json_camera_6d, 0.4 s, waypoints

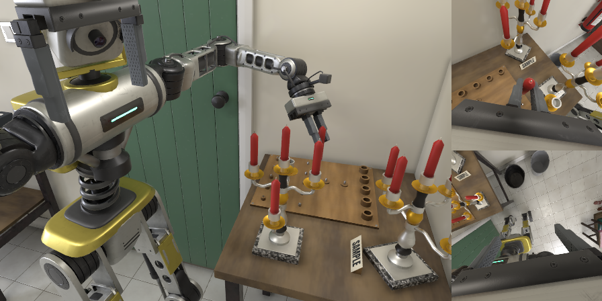R -139 -68 363, 3 87 50, -45 46 -76, 110. L 255 -32 853, 33 93 -17, -90 25 -36, 17. Base. Camera 648, -3 -87 -50
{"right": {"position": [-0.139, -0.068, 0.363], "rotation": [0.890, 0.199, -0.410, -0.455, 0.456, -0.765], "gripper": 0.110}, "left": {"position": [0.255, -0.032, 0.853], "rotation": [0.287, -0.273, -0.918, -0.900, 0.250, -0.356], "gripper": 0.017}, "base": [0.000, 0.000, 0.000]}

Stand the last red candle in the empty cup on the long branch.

{"right": {"position": [-0.139, -0.068, 0.363], "rotation": [0.890, 0.199, -0.410, -0.455, 0.456, -0.765], "gripper": 0.110}, "left": {"position": [0.189, -0.025, 0.810], "rotation": [0.123, -0.241, -0.963, -0.979, 0.130, -0.158], "gripper": 0.011}, "base": [0.000, 0.000, 0.000]}
